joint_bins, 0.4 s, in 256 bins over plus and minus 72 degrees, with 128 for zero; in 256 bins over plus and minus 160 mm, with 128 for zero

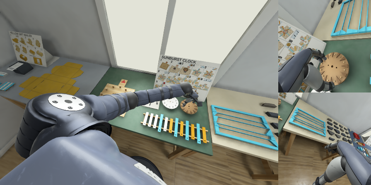R joints -34 47 50 125 64 -78 0, 351 -481 242, 0 0 -100, 100 0 0, 96, tips 15 -12 123, 21 106 124, 4 106 125, -13 107 122, -28 104 102. L joints 43 11 -49 69 27 -58 18, 642 27 79, 0 -1 -100, -91 40 -1, 68, tips 15 -5 124, 24 -89 126, 6 -88 125, -10 -40 66, -21 -39 59. Torso joints 790. Base. Head 39 52. Camera 109 47 705, 48 39 -78, 63 -78 0

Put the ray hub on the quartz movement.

128 128 128 128 128 128 128 255 128 128 128 128 128 128 128 128 128 128 128 128 128 128 128 131 121 125 114 125 135 131 181 128 128 128 128 128 128 128 128 128 128 128 128 128 128 128 128 128 128 128 128 128
